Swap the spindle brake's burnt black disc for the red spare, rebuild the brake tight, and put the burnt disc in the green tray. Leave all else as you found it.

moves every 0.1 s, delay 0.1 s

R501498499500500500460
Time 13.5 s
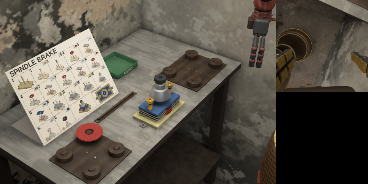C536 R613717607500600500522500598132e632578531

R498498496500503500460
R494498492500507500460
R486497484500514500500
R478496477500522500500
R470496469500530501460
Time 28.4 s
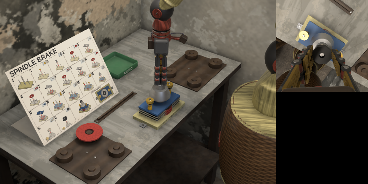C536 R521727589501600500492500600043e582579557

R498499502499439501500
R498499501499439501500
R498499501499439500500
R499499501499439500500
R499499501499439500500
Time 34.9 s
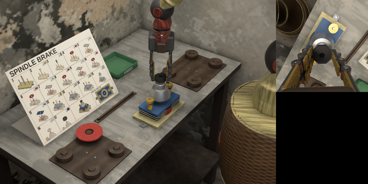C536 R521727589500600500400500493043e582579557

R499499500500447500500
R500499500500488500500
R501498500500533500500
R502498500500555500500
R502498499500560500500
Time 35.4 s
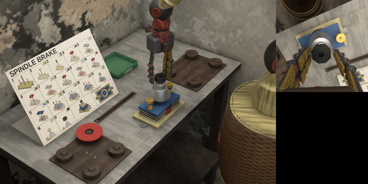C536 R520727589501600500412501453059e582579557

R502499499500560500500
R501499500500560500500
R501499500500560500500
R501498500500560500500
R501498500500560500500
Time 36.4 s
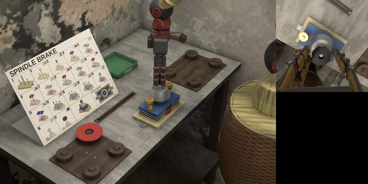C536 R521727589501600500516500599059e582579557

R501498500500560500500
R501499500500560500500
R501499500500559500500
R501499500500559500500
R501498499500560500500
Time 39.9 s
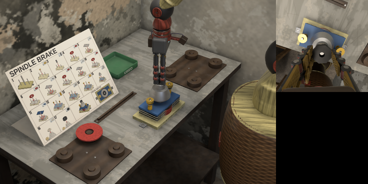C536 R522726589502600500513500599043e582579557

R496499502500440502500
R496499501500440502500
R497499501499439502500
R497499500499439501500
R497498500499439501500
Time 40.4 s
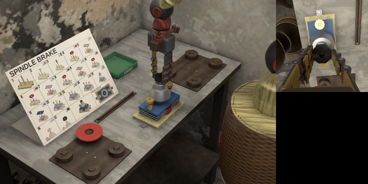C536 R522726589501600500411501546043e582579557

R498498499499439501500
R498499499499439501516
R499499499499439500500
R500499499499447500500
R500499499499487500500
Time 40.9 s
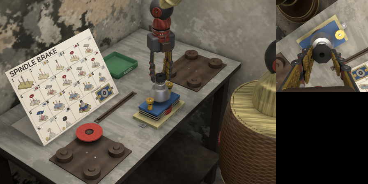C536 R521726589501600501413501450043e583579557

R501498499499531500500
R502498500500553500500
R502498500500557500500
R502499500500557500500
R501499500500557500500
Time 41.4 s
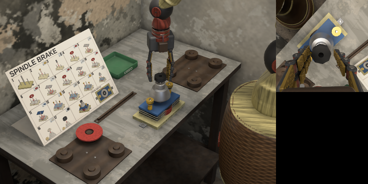C536 R521726589501600500400501491059e583579557

R501499500500557500500
R501499500500557500500
R501499500500556500500
R501498500500556500500
R501498499500557500500
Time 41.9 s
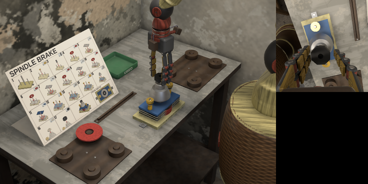C536 R521726589500600500443500582059e583579557

R501498499500557499500
R501499500500557499500
R501499500500557500500
R501499500500557500500
R501498500500556500500
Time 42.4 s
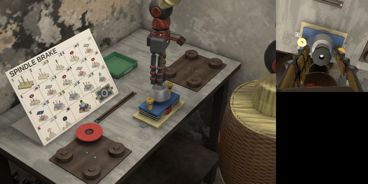C536 R521726589501600500543500590059e583579557

R501498500500556500500
R501499500500557500500
R501499500500557500500
R501499500500557500500
R501498500501557500500
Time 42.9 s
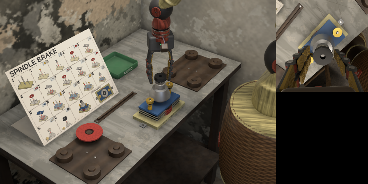C536 R521726589501600500600499507059e582579557

R502498500501556500474
R501498499500556500500
R501499499500553500500
R501499500500534500500
hold
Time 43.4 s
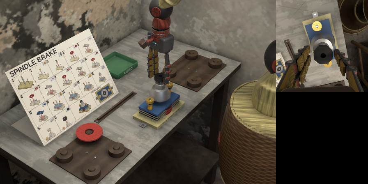C536 R521726589501600500552499414059e583579557

hold
hold
hold
hold
R500498502500477501500
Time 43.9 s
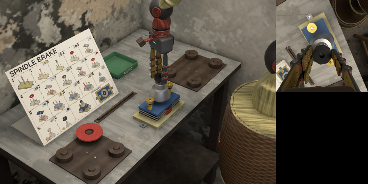C536 R521726589501600499548499412046e583579557

R500498502500453501500
R500498502500443501500
R500498502500442501500
R499498502500442501500
R499498502500442501500
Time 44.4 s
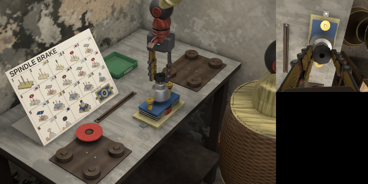C536 R521726589501600500595499468045e583579557

R499498502500442501500
R499498503500442501500
R499498503500442501500
R499498502500442501500
R498498502500442501500
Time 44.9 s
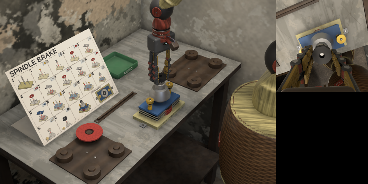C536 R521726589501600500575499566045e583579557

R498498502500442501500
R498498502500442501500
R498498502499442501500
R498498502499442501500
R499498502500442501500
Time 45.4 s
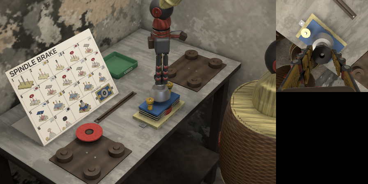C536 R521726589502600500480500598045e583579557

R499498502500442501500
R499498502499442501500
R499498501499442501500
R499498501500442501500
R499498501500442501500
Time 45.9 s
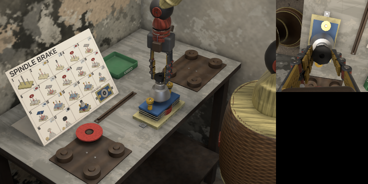C536 R521726589501600500405501531045e583579557

R499498501500442501500
R499498501500442501500
R499498501500446501500
R499497501500465501500
R499495501
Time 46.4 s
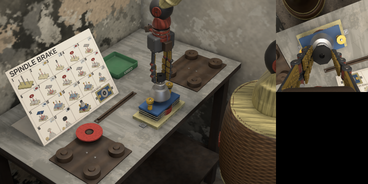C536 R521726589501600499429500429045e583579557

hold
hold
hold
R500499501
R500500501
hold
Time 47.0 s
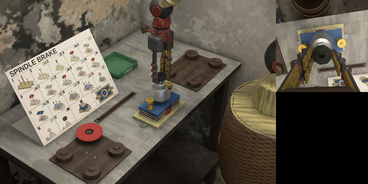C536 R521726589501600499433500426045e583579557

hold
hold
R500498501500499500515
R500499501501503500500
R500499501501523501500
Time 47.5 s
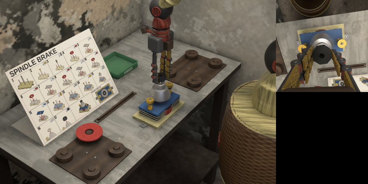C536 R521726589501600499433500426044e583579557

R500499501500545501500
R501498500500556500500
R501498500500558500500
R501498500500558500500
R502499500500558500500
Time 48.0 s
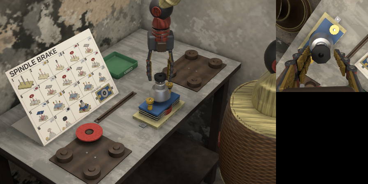C536 R521726589500600500400500503059e583579557

R501499500500557500500
R501499500500557500500
R501498500500558500500
R501498500500558500500
R501498499500558500500
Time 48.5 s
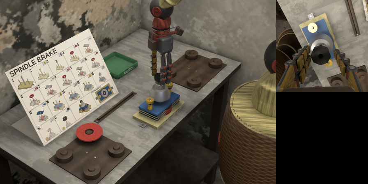C536 R521726589500600500455500589059e583579557

R501499499500558499500
R501499500500558499500
R501499500500557500500
R501498500500557500500
R502498500500558500500
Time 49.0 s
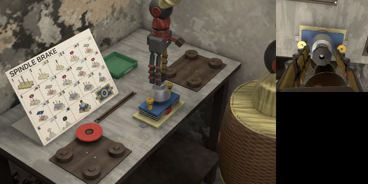C536 R521726589501600500557500582059e583579557

R501498500500558500500
R501499500500558500500
R501499500500558500500
R501499500500558500474
R501498499500557500500
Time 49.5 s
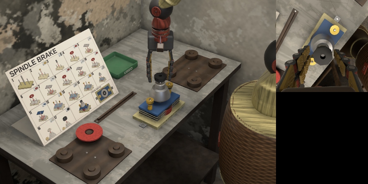C536 R521726589501600500599499489059e583579557

R501498500500553500500
R501499500501534500500
R501499500500513500500
R501499499500502500500
hold
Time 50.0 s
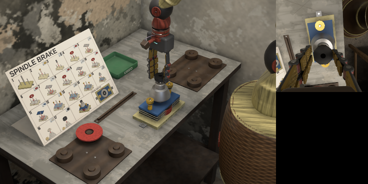C536 R521726589501600499574499433047e583579557

hold
hold
R500498502500476501500
R500498502500452501500
R500498502501442501500
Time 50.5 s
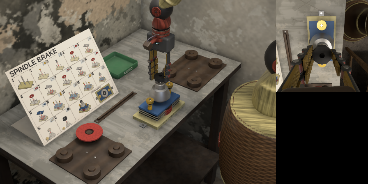C536 R521726589501600499587499452043e583579557

R500498502501441501500
R499498502500441501500
R499498502500441501500
R499498502500441501500
R499498502500441501500
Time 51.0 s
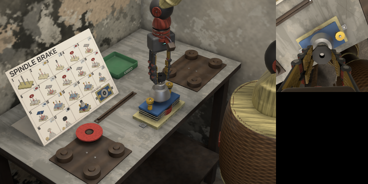C536 R521726589501600499578500562043e583579557

R499498502500441501500
R499498502500441501500
R499498502501441501500
R499498502501441501500
R499498501500441501500
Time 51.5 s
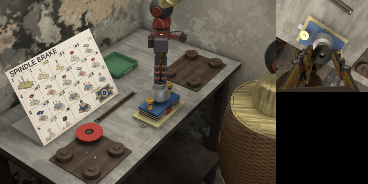C536 R521726589501600500494500600043e583579557

R499498501500441501500
R499498501500441501500
R499498501500441501500
R499498501500441501500
R499498501500442501500
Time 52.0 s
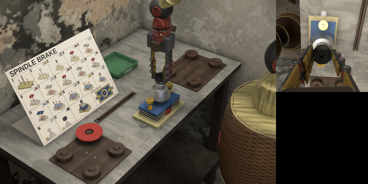C536 R521726589501600500409501542043e583579557

R499498501500442501500
R499497501500441501500
R499497501500441501500
R500497501500445501500
R500496501500465501500
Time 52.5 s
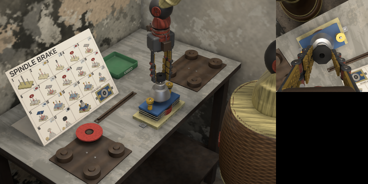C536 R521726589501600500425501434043e583579557

R500495501500486501500
hold
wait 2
R500499501
R500500501
hold
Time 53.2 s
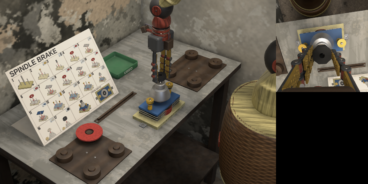C536 R521725589501600499433500426043e583579557

hold
hold
R500498501501500500516
R500498501501504500500
R500498501500524501500
R500498501500545501500
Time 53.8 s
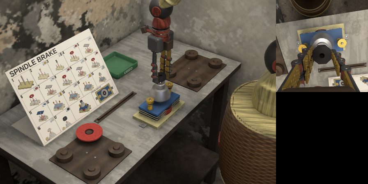C536 R521726589501600500431501427043e583579557

R500498500500556500500
R501499500500558500500
R501499500501558500500
R502499500501558500500
R501498499500558500500
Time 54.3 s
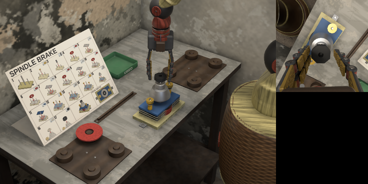C536 R521726589501600500403501525059e583579557

R501498499500558500500
R501499500500558500500
R501499500500558500500
R501499500500558500500
R501498500500558500500
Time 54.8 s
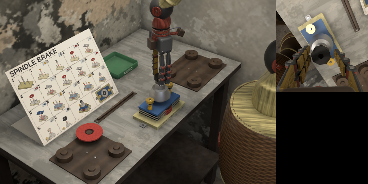C536 R521726589501600500477500597059e583579557

R501498500500558500500
R501498500500557500500
R501499500500557500500
R501499500500558500500
R501499500500558500500
